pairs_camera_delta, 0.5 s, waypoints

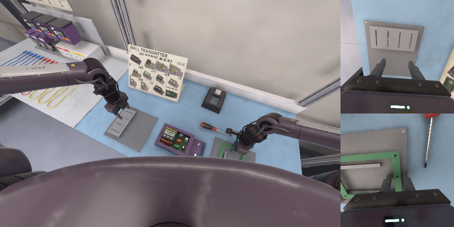R 375 201 664, 4 55 83, 41 -77 49, 32. L -264 -7 646, 0 49 87, 41 -79 45, 64. Base. Head 0 60. Camera 693, 0 -49 -87

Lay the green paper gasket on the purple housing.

R: position x=+0 y=+0 z=+0 rotation rx=+0.1 ry=+0.0 rz=+0.0 grip=-32 | L: position x=+0 y=+0 z=+0 | base forward=+0 left=+0 turn_left=+0.0
